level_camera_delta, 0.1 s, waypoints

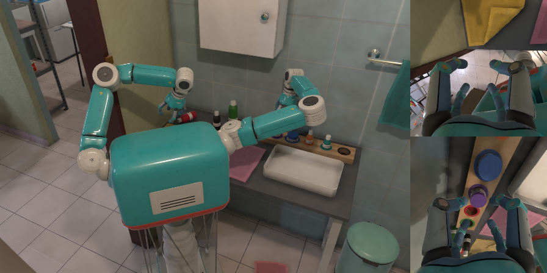R 355 871 1345, -12 99 0, -79 -10 -60, 53, tips 0 -33 123, 34 0 123, 0 33 123, -34 0 123. L -178 745 1189, -38 89 25, 91 31 26, 56, tips 0 34 123, 35 0 123, 0 -35 123, -35 0 123. Base. Camera 1020, -2 59 81, 100 3 0

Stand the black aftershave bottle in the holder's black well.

R426501524500507498501t500500500i500500500m500501500r500500500 L500500500499500500499t500500500i500500500m500500500r500500500 B500500501
